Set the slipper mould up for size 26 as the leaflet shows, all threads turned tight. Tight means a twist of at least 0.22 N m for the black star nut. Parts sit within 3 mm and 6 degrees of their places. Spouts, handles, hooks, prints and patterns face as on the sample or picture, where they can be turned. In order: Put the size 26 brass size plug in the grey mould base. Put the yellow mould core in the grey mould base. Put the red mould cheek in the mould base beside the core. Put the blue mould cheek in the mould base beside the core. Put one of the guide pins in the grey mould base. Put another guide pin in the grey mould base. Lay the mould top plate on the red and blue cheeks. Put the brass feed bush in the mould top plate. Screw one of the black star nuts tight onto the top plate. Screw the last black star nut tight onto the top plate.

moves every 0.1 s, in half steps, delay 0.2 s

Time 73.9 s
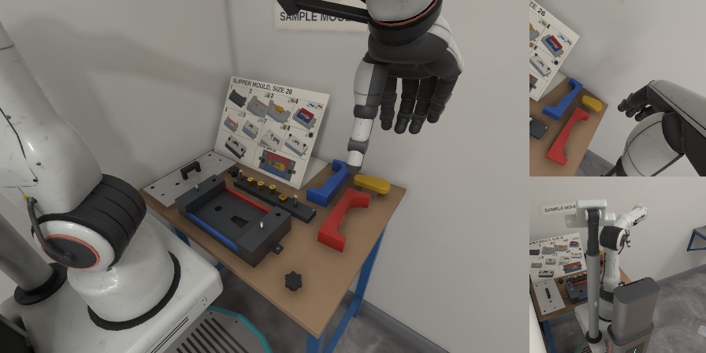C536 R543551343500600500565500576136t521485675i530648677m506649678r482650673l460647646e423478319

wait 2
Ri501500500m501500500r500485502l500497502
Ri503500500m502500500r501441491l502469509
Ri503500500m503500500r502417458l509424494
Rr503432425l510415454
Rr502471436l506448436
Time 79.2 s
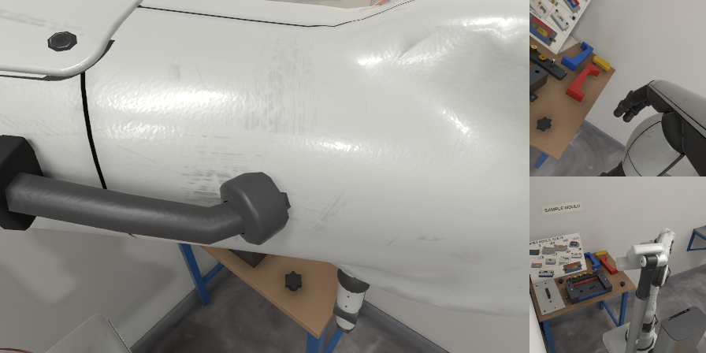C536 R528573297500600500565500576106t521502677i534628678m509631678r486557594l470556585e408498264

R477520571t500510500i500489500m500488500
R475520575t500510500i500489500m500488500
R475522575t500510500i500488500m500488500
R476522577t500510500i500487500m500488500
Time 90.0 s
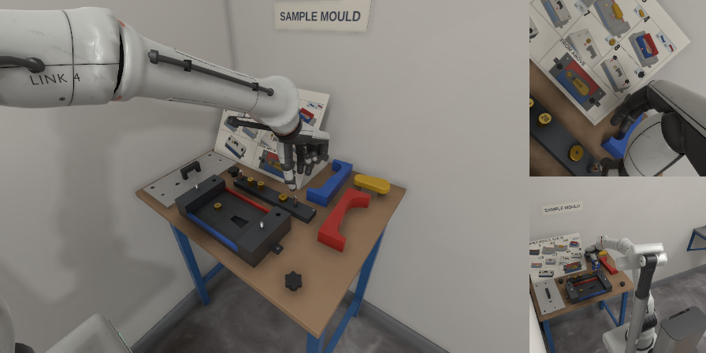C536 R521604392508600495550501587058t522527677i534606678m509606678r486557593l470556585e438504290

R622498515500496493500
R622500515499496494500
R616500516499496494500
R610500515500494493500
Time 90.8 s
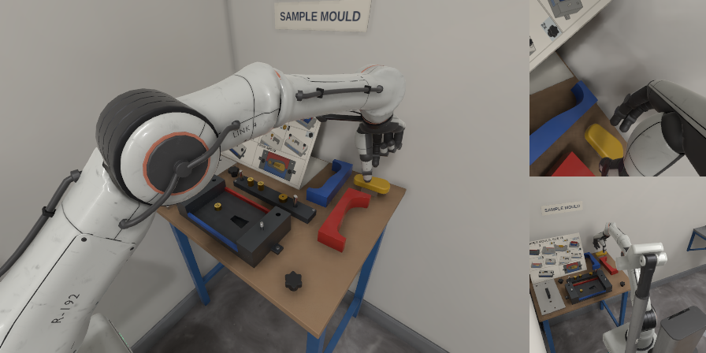C536 R570605398514599492543502590058t522527677i534606678m509606678r486557593l470556585e469529307

R502512501
hold
hold
hold
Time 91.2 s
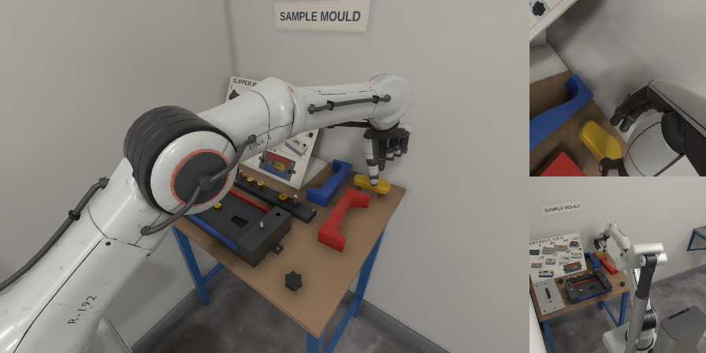C536 R574609399515599492543501590058t521527677i534606678m509606678r486557593l470556585e473535309

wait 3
R496498499
hold
R498498499
hold
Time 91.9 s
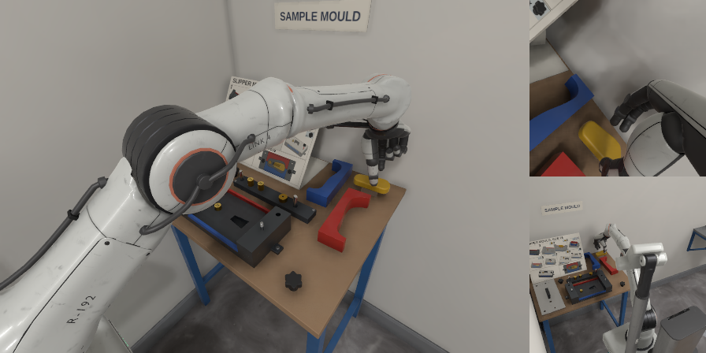C536 R574609399515599492543501590058t521527677i534606678m509606678r486557593l470556585e473534309

hold
R498508499
R498518499501498498500
R498530499
R499530497
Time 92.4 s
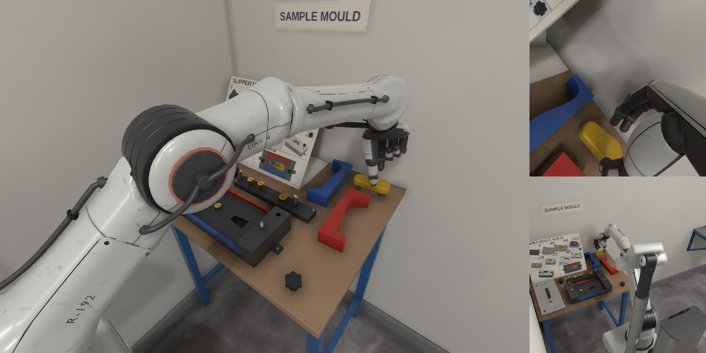C536 R574610399515598492543501590058t521527677i534606678m509606678r486557593l470556585e473534309

R499528497
R498518499
R498508499
hold
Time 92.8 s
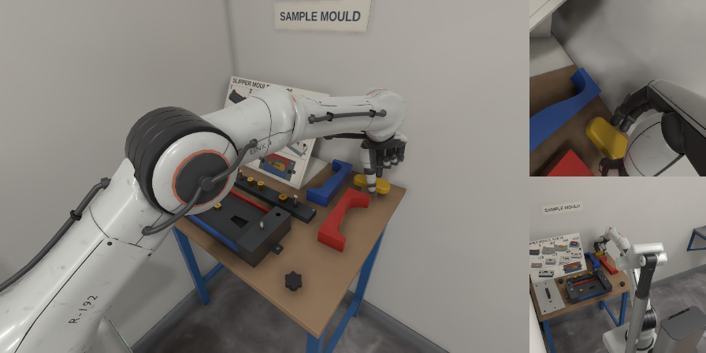C536 R574616399516598492542501591058t521527677i534606678m509606678r486557593l470556585e474535309

hold
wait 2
Rt500505500i500494500m500495500
Rt500511500i500488500m500489500
Rt500511500i500487500m500489500
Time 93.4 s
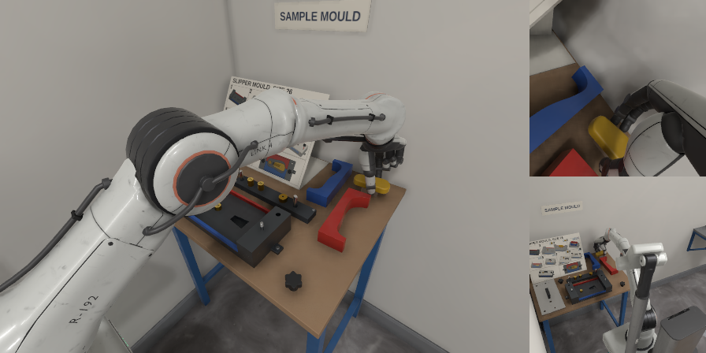C536 R574618399516598492542501591058t521527677i534606678m509606678r486557593l470556585e474535309

Rt500501500i500499500m500499500
Rt501506498i499498498m500499498r499501499l500500498
Rt502516496i498494498m500496498r500500496l501500496
Rt502521495i498490497m499491497r500500496
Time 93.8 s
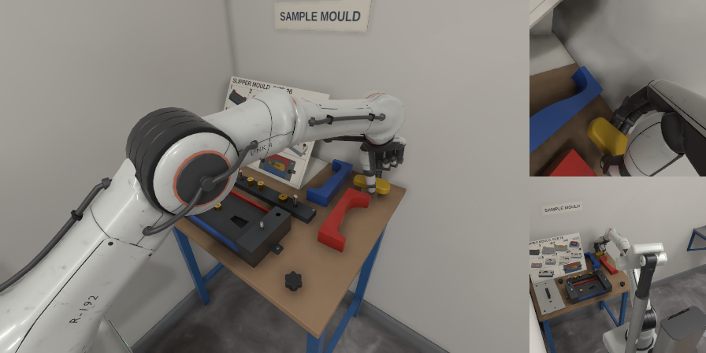C536 R574617399516598492542501591045t521532677i534598679m509599678r486557593l470556585e474535309

Rr500500496l501501496
R498490499t501520495i499488497m499490497r500500496l501501496
R498478499i499488498m500490497r500501496
R492460497r500501496l500501497
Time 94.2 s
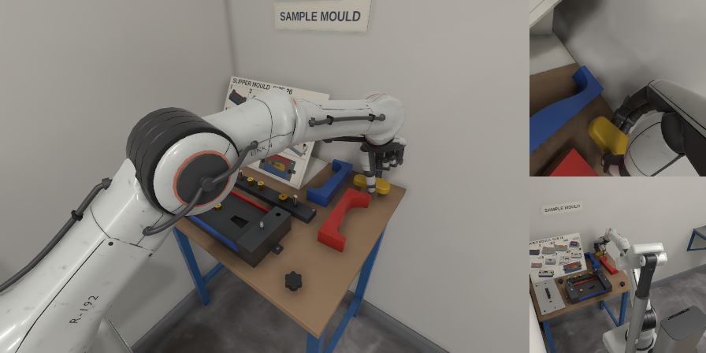C536 R574618399516598492542501591042t522535676i533599678m509599677r486557588l470557580e474535309

R484442495r499501496l500501497
R462432489500502500500
R432432479r499501497l500501497
R404446471500504500500
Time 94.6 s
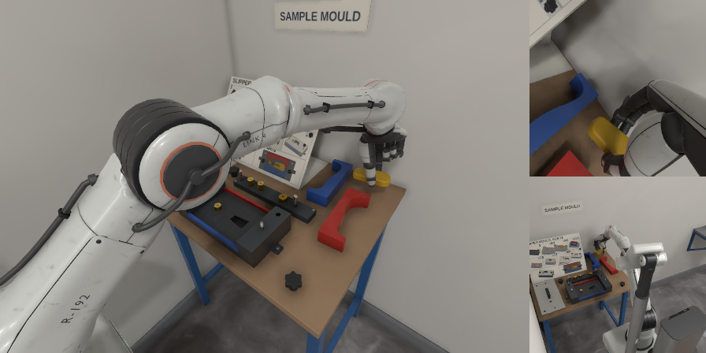C536 R571609398516598492542500591042t521535676i534598678m509599677r486558583l470558575e472532308

R388462467500506500500
R377478465497506501500t502521495r500502498l500501499
R374490463496504502500
R372496462498504503500
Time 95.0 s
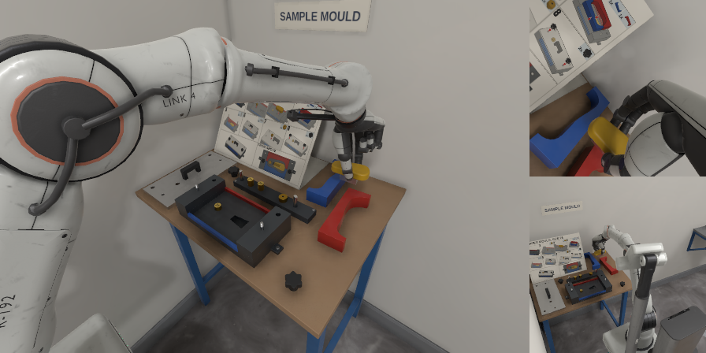C536 R554600393516598493545499589042t521535676i534598678m509599677r486558581l469559573e456515299

R372498462499504502500
R372498462499506502500
R370500461498506503500
R372498462498504503500
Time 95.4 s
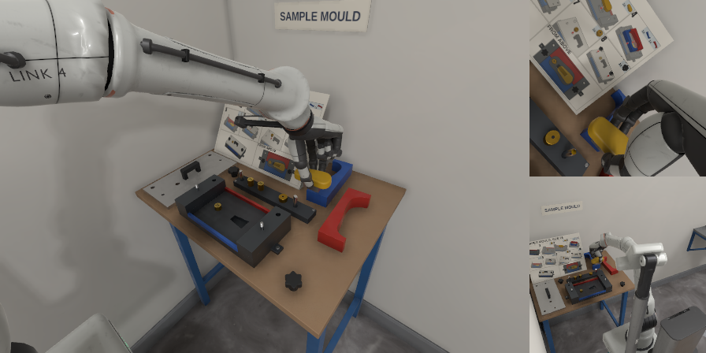C536 R523599384517598492549499587042t521535676i534598678m509599677r486560579l469560572e437503287

R372498462496504502500
R374502463496506502500
R377506465498506503500
R397520468498504503500
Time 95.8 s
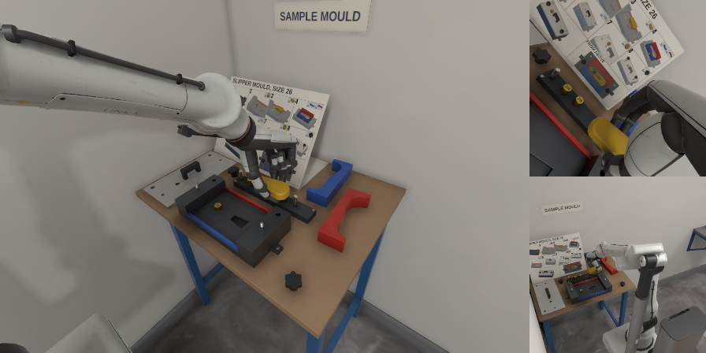C536 R498599377517598492552499586042t521535676i534598678m509599677r486560579l469560572e421498271

R430542478498502503500
R460552488
R483542496
R494524498
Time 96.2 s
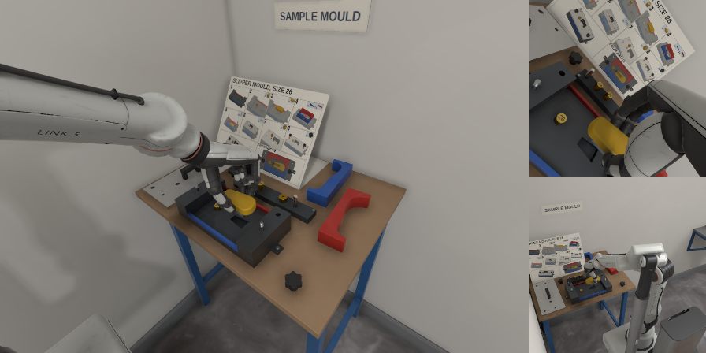C536 R476605371516598491555499584042t521535676i534598678m509598677r486560579l469560572e415497260

R498508499
hold
hold
hold
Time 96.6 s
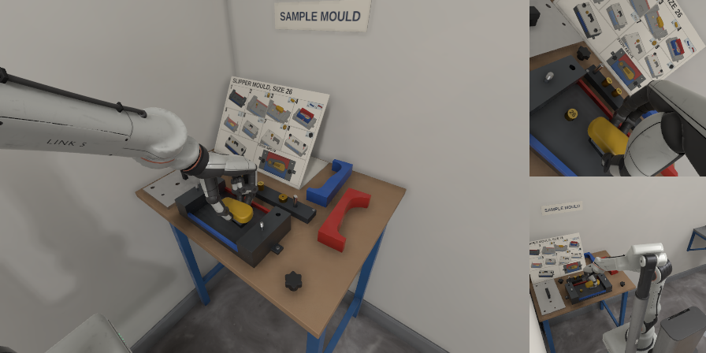C536 R474610371515598490554500584042t521535676i534598678m509598677r486560579l469560572e416497262

hold
R501498498
hold
R501498498
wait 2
R503502499501504503500
R503506499502506504500
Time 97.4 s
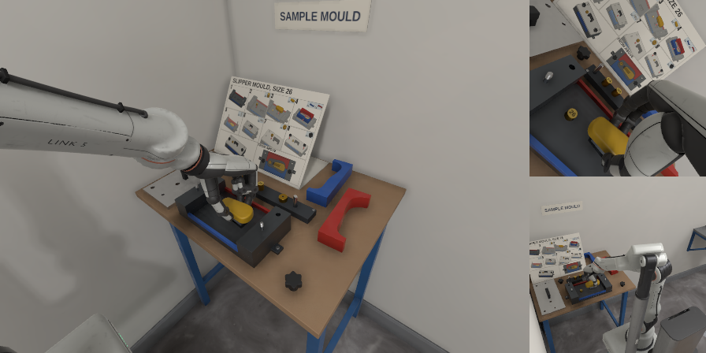C536 R475610371515598490555500584042t521535676i534598678m509598677r486560579l469560572e416497262

R503510499502504504500
R501510498
R501512498
R501512498
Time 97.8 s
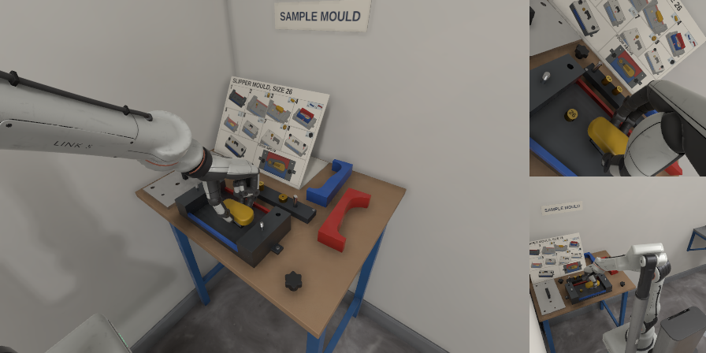C536 R475612371512599491557501582042t521535676i534598678m509599677r486560579l469560572e416497264

R499512497
R498510499
hold
hold
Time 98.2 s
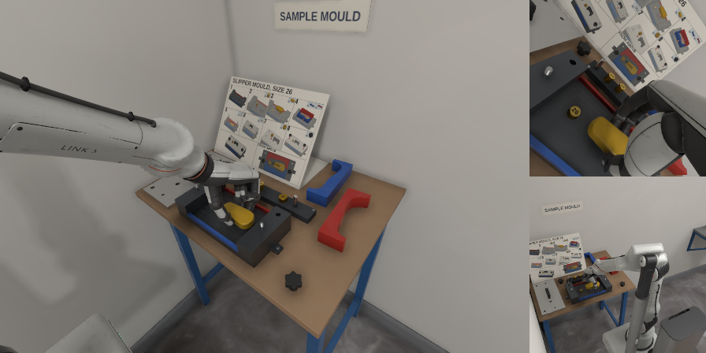C536 R475616371512599491557501582042t521535676i534598678m509598677r486560579l469560572e417497265

R501504498t502516497i499492498m499493498r500501500
Rt501505499i500497499m500498499
Rt500499500i500501500m500501500r500499500
R501502498t500499500i500501500m500501500r500499500
Rt500499500i500502500m500502500
R501498498t500498500i500503500m500503500
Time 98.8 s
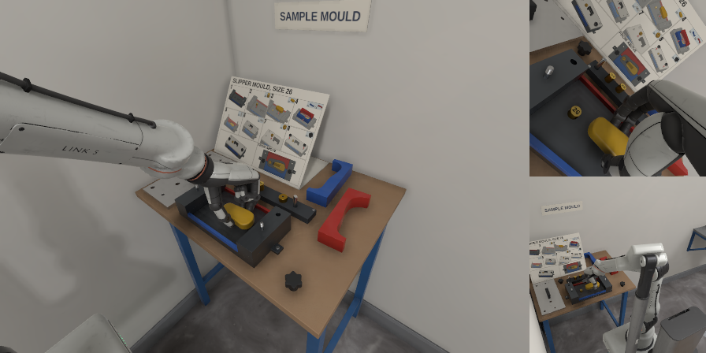C536 R475616371512599491557500582044t521533676i534598678m509599677r486560580l469560572e417497266

R501496498t500495500i500507500m500506500r500500502l500499502
R501494498t500495500r500497504l500500504
R501488498m500503501r500498508l500498505
R498480499r500499506l501497508
R498468499r500500504
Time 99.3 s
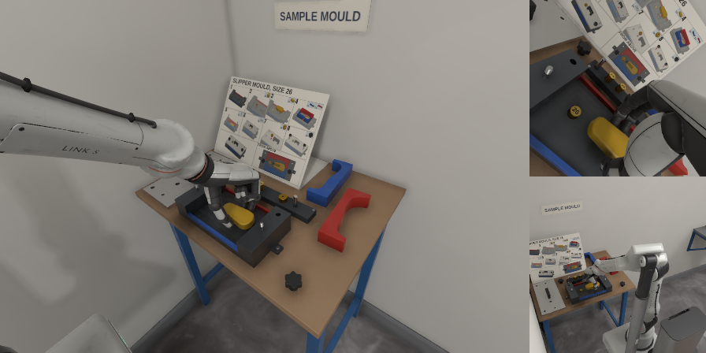C536 R475616371512599491557501582054t521529676i534604678m509604677r486559581l468559574e417497266

R501462498r500500503l501498504
R501468498r500500503l501500502
R501476498r500500503l501500502
R500488500r500500503
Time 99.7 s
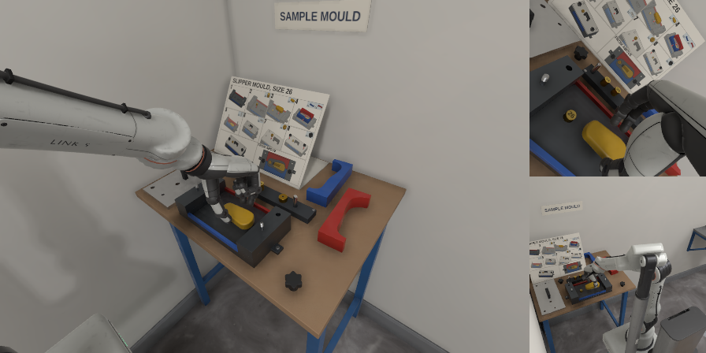C536 R475610371512599491557500582058t521527676i534606678m509606678r486557589l469556582e416497262

Rr500500503
hold
hold
R506490499500498500500t500502500i500497500m500498500
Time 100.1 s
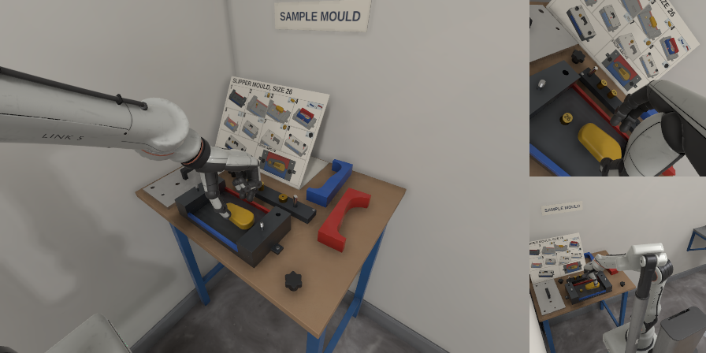C536 R475607371512599491557501582058t521527676i534606678m509606678r486557593l470556584e415497261

R513482499502492501500t501503500i500498500
R523486498502484501500t501510499i499495500m500495499r500500497l500500498
R533494498501478503500t500501500i500499500m500499500r499500500l500499500
R537498498501476503500r500500501l500500501
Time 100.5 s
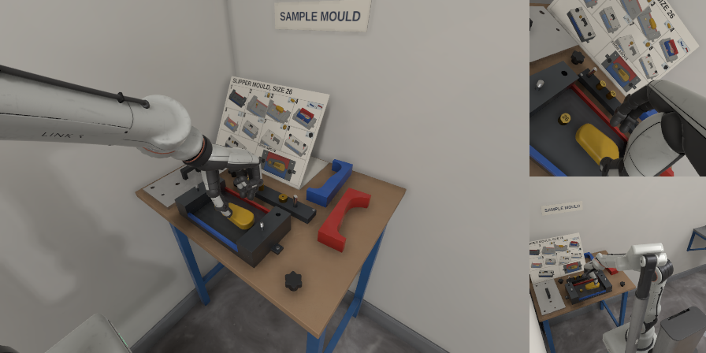C536 R476605371512599491555501584055t521528676i534604678m509605678r486557594l470556584e415497261

R539498499501476503500
R537498498503476502500
R539498499503476502500
R540500497501474503500
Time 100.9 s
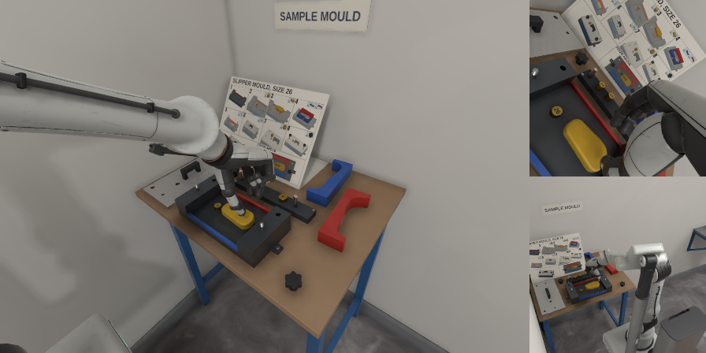C536 R484604371512599493539502592052t521530676i534603678m509603678r486557594l470556585e416497264

R543498500501472503500
R544498498501472503500
R546498499501470503500
R558500500501462503500
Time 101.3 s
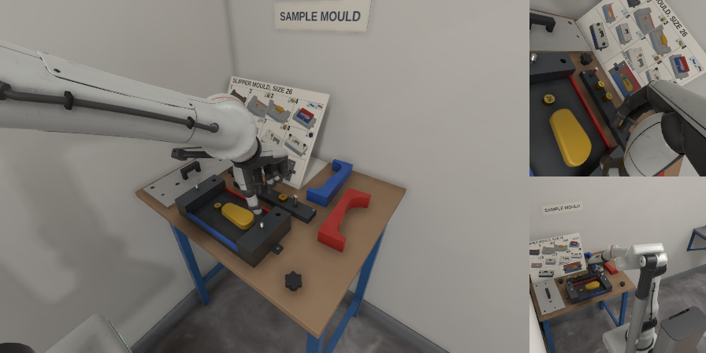C536 R492604371510599497520501598052t521530676i534603678m509603678r486557594l470556585e421497269

R572500499501452506500
R581500500500448507500
R584500500498446506500
R582500499498446506500
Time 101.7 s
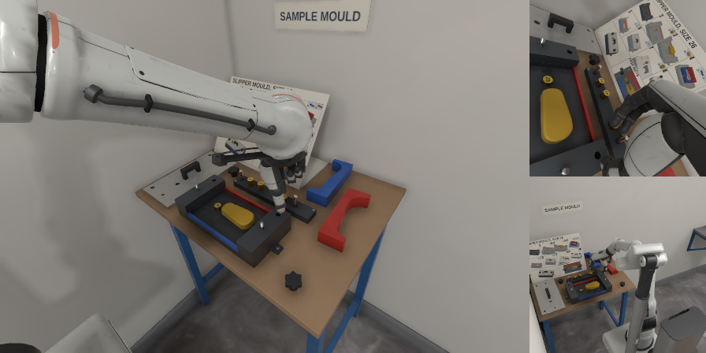C536 R503604371509600499496501600052t521530676i534603678m509603678r486557594l470556585e434500278

R579500499498448506500
R570500498498454503500
R565500499496456502500
R558500500496462502500
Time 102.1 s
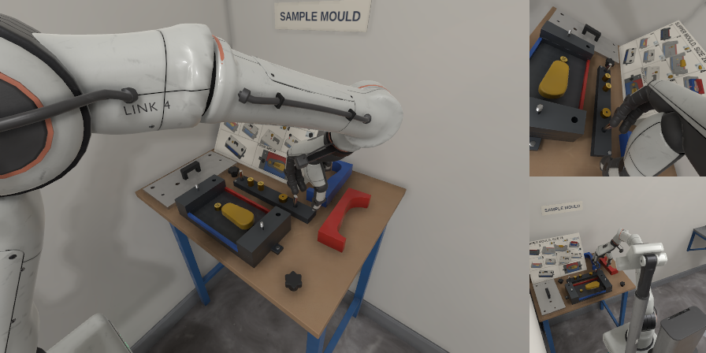C536 R522604372503600502452500588053t521530676i534603678m509603678r486557594l470556585e457511290

R552502501496466502500
R548504500494468501500
R540512500494472501500
R532520502494478501500
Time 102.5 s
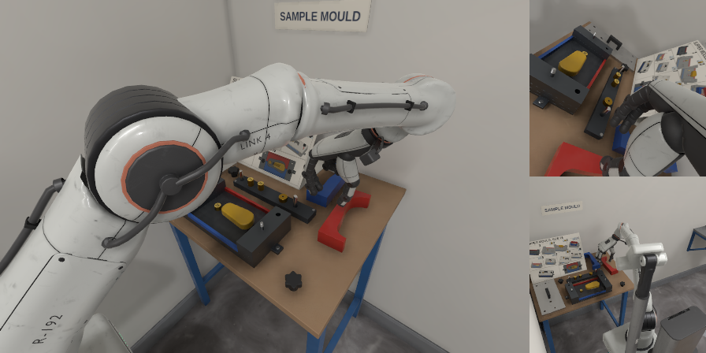C536 R535604372501600502428499569053t521530676i534603678m509603678r486557594l470556585e474528299

R519526500496488499500
R506526499498496499500
R498514499
R498504499498500499500
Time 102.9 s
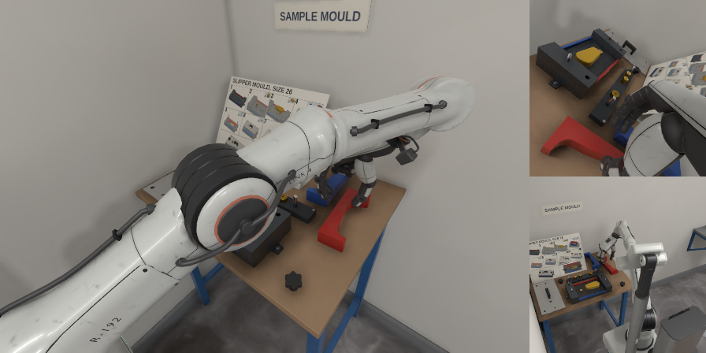C536 R543608372499600499418500557053t521530676i534603678m509603678r486557594l470556585e484546305

hold
hold
hold
hold
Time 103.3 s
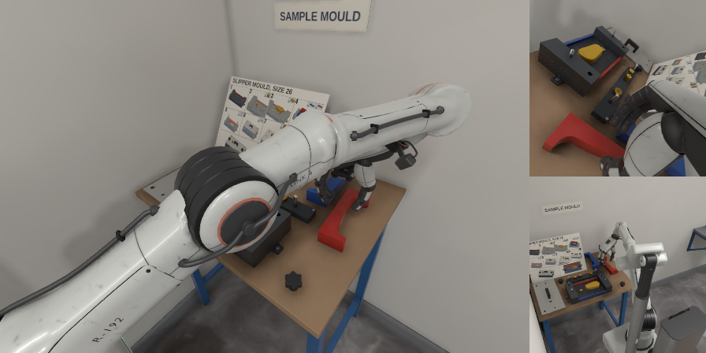C536 R543610372500600499417501556053t521530676i534603678m509603678r486557594l470556585e484547305

R497496498
R496496499
hold
hold
R498502499m500499500
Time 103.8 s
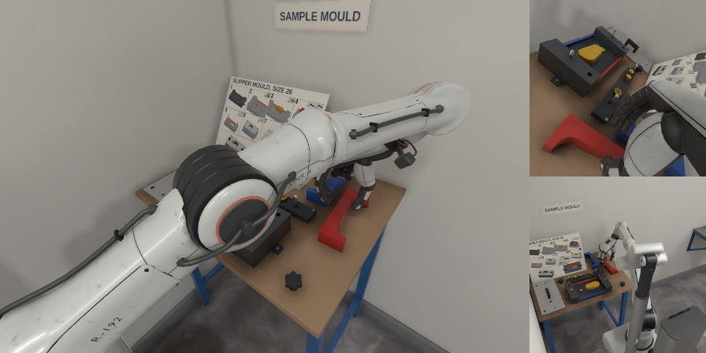C536 R543610372500600499417501556053t521530676i534603678m509603678r486557594l470556585e484546305

R497514498501498498500t500505500i500494500m500494500
R496528499t500511500i500488500m500488500
R497532501t500511500i500488500m500488500
R498530499501500498500t500510500i500488500m500488500
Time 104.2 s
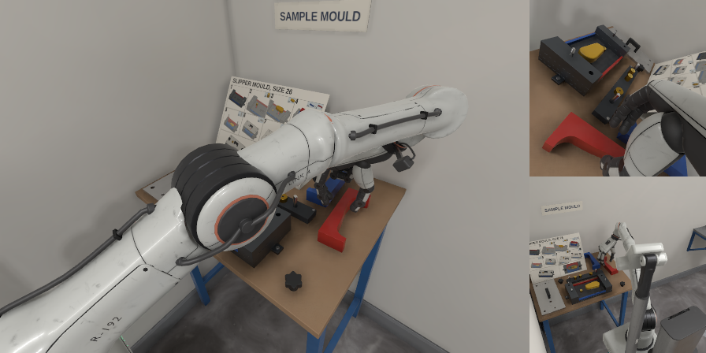C536 R542612372501600499417501556046t521532676i534600678m509599678r486557594l470556585e484546305

R498520499t500509500i500488500m500489500
R498510499t500502501i500494500m500494500
Rt501504498i499497498m500498498r500500499
Rt502517494i498493496m500494495r500500496l501500497
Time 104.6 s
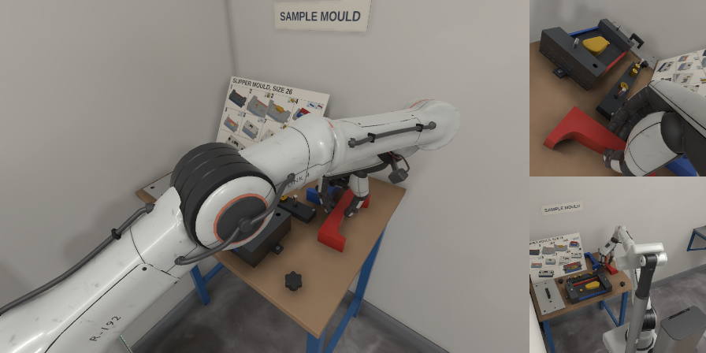C536 R542618372501600499417501556024t521541677i534587679m509586679r486557594l470556585e484545305

Rt503529490i497487495m499489494
Rt503530490i497485495m499487494r500500496l501501496
Rm499486494r500500496l501501496
Ri498484495r500500496
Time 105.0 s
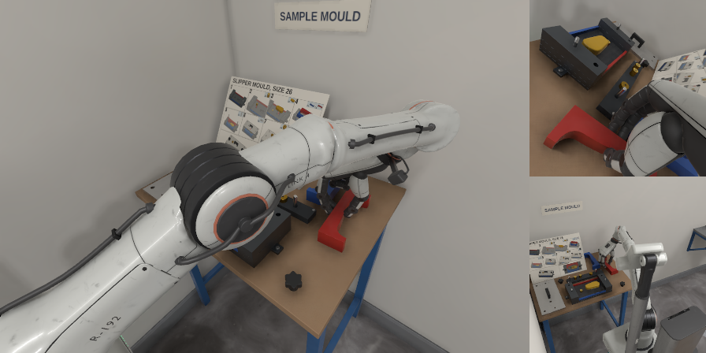C536 R542618372501600499417501556022t521543676i533587678m509586677r486557590l470556582e484545305

Rr499501496l500501497
Rm499486495r499501496l500501497
hold
Rt504529490r500501496l500501497
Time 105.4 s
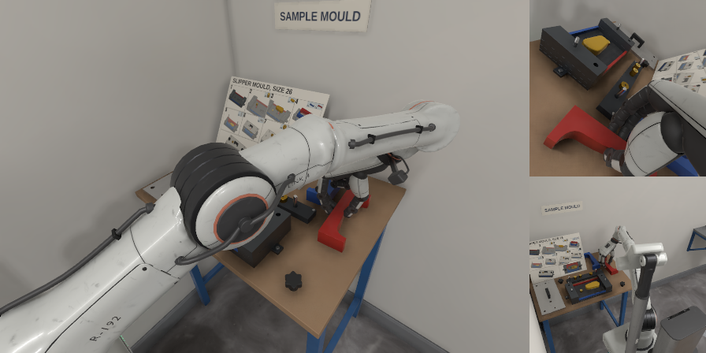C536 R542618372501600500417501556022t521543676i534587678m509586677r486557586l470557578e484545305

hold
Rl500501497
R499488497r500502498
R499474497
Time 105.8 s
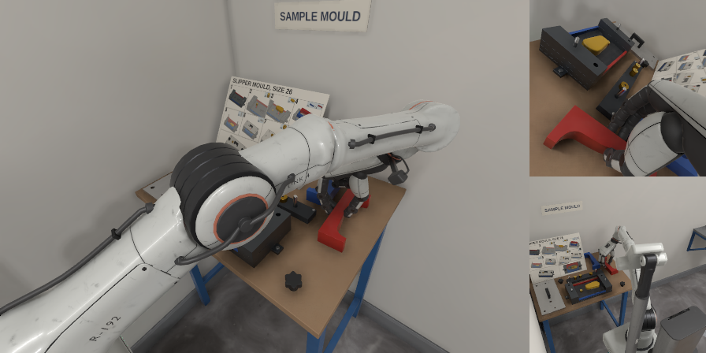C536 R542618372501600500417501556022t521543676i534586678m509585678r486558581l469559574e484545305

R496450499501502498500
R489434502501506498500r499502499
R475420505500516500500
R461424505500526500500
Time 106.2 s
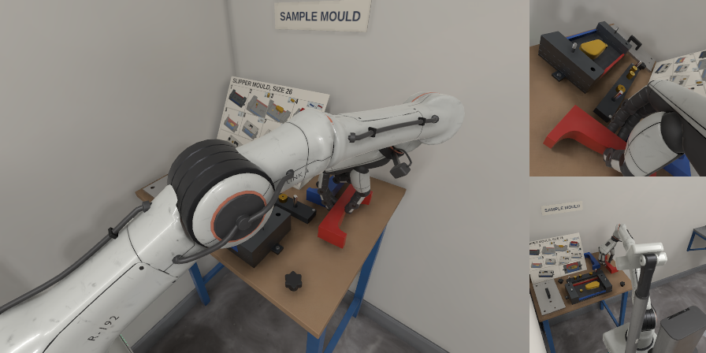C536 R542612372501600500418501557022t521543676i534586678m509585678r486560580l469559572e483544305

R447436508501536498500
R439458510500542500500
R432474513502546501500
R429484513503550499500
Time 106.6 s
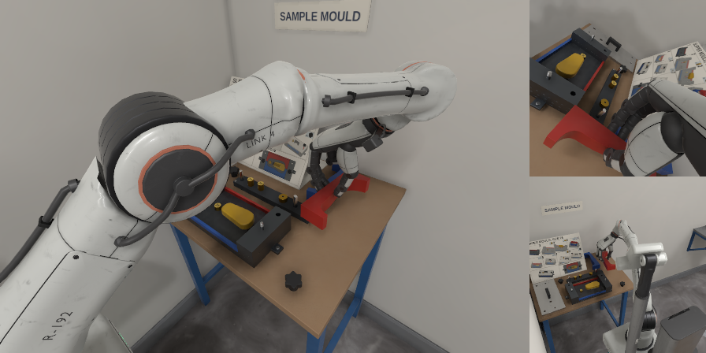C536 R535600374501600500429501571022t521543676i534586678m509585678r486561579l469559572e473528300

R425490513501552498500
R425492513501554498500
R425492513501554498500
R425492513501554498500
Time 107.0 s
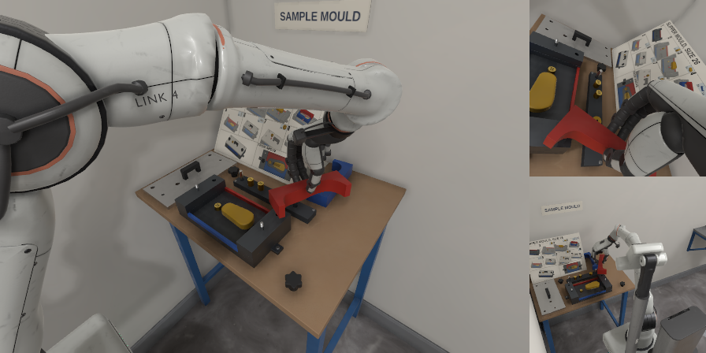C536 R518597378501600499464501593022t521543676i534586678m509585678r486561579l469559572e455511291

R426494514501552498500
R426494514501550498500
R433494511502546497500
R443492510502540497500
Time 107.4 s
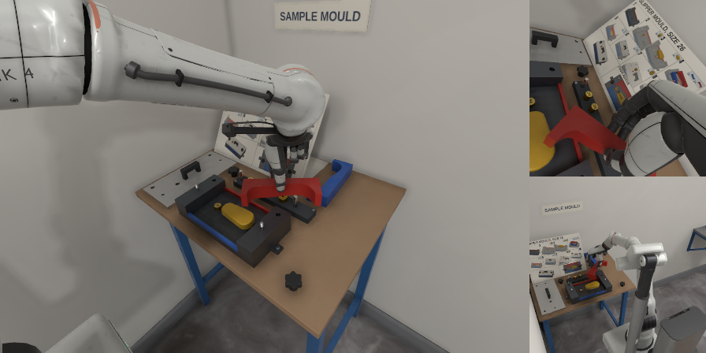C536 R502597381500600499504501600022t521543676i534586678m509585678r486561579l469559572e436501282

R448492509501536498500
R451492509500534500500
R454494508500532500500
R458492509500530500500
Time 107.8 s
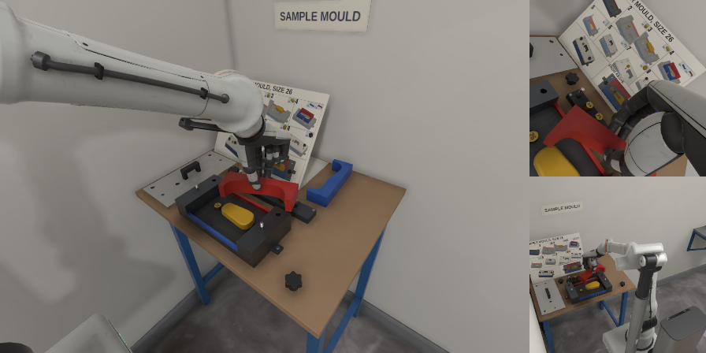C536 R491597383501600500531500595022t521543676i534586678m509585678r486561579l469559572e424498274

R458492509500528500500
R460494507500528500500
R471500505500522500500
R484508502502512501500
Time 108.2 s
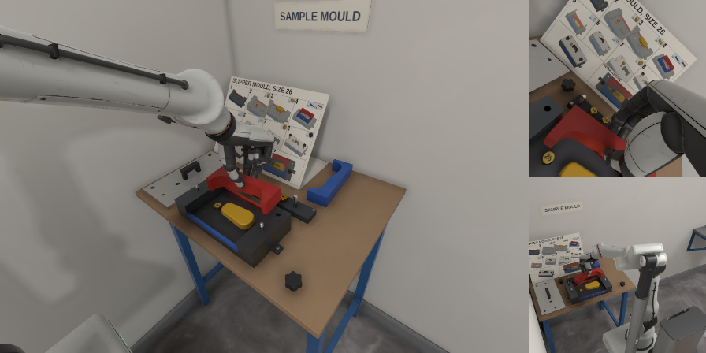C536 R480597386501600500555499584022t521543676i534586678m509585678r486561579l469559572e420497270

R494510498
hold
hold
hold
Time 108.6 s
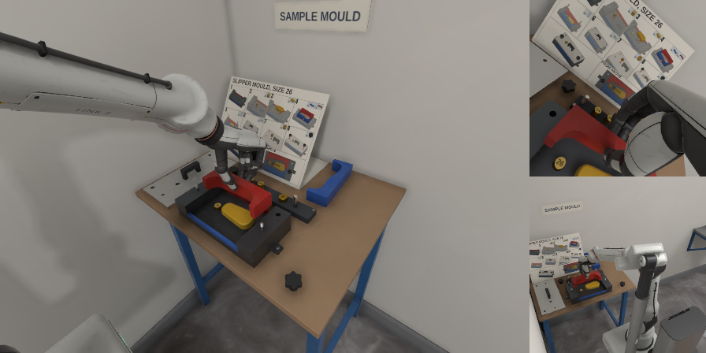C536 R477600386501600500561499579022t521543676i534586678m509585678r486561579l469559572e419497269

hold
R501494498
hold
R502494497
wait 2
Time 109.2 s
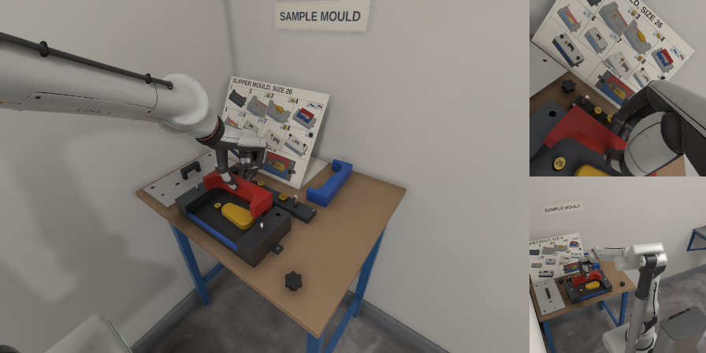C536 R477600386501600500561499579022t521543676i534586678m509585678r486561579l469559572e419497270

hold
R499496497501500503500
R501498498501500506500
R502500497501500506500
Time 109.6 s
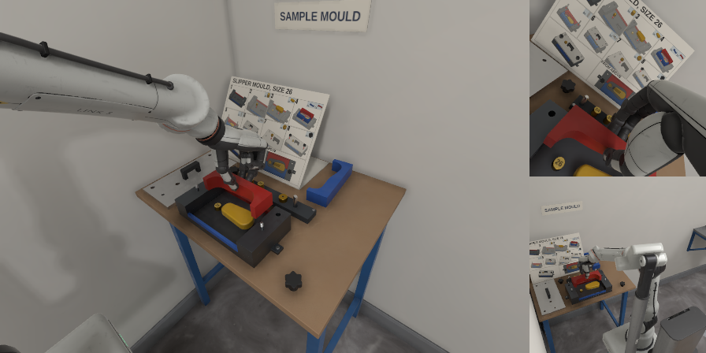C536 R477600386501600500561499579022t521543676i534586678m509585678r486561579l469559572e419497270

R502500497502500504500
R501502496
R499504497501500503500
R501502498
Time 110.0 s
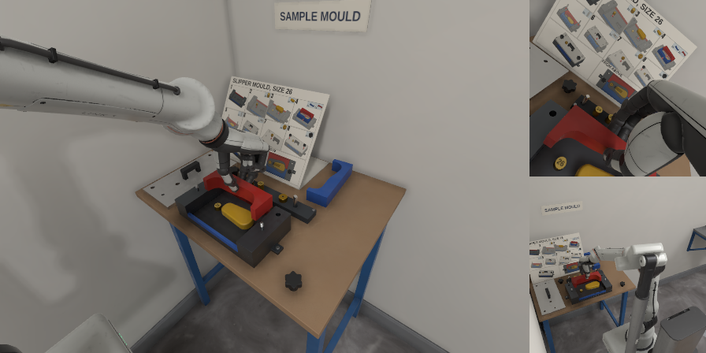C536 R478601386498600502561500579022t521543676i534586678m509585678r486561579l469559572e419497270

R504500498499500502500
R502502497496500502500
R502504497
R500506500497500501500
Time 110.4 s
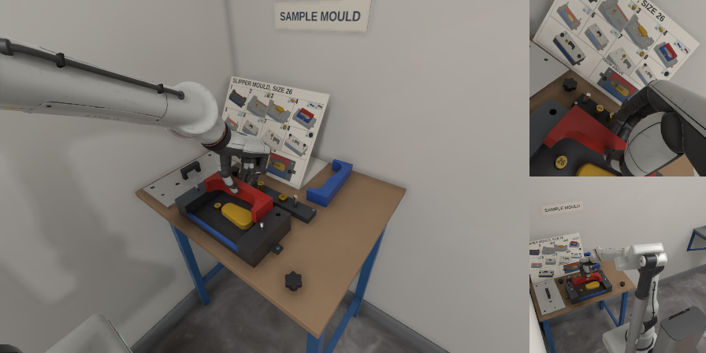C536 R478603386496600502561501579022t521543676i534586678m509585678r486561579l469559572e420498271

R500508500494500501500
R501512503493498500500
R499514504491500499500
R499514502491500499500
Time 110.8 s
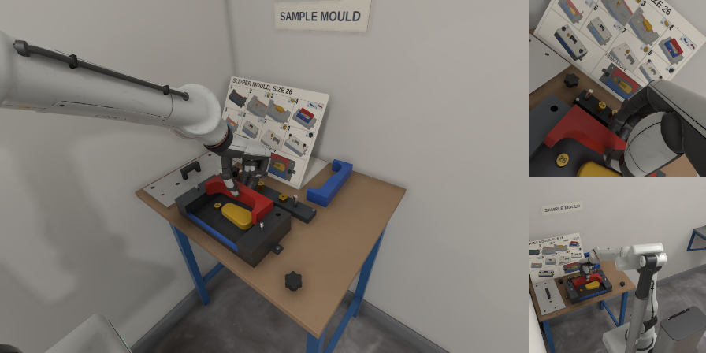C536 R478606386495600498561505579022t522543676i534586678m509585678r486561579l469559572e421498274

R501512503494500501500
R500512500
R501510498500500500500
R499508497502500497500
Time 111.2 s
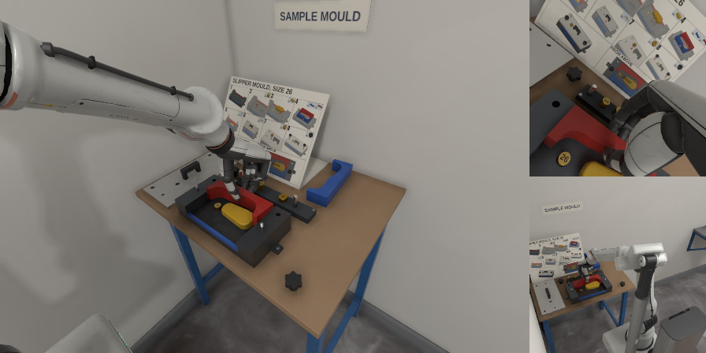C536 R478610387495600492561509579022t521543676i534586678m509585678r486561579l469559572e423499278

R498504496505500496500
R498498496
hold
hold
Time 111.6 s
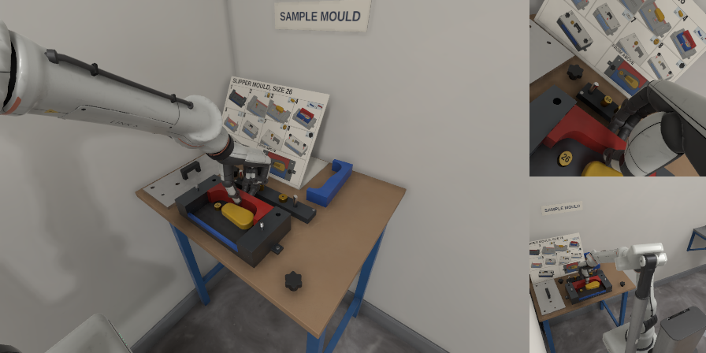C536 R478613387497600494561507579022t521543676i534586678m509585678r486561579l469559572e423499279

R501500498t501515496i499492498m500494497
R500500500t501500500i500499500m500499500
R502498501t500499500i500501500m500501500
R502498501t500500499i500503500m500502500
R502494501t500500499i500503500m500503500
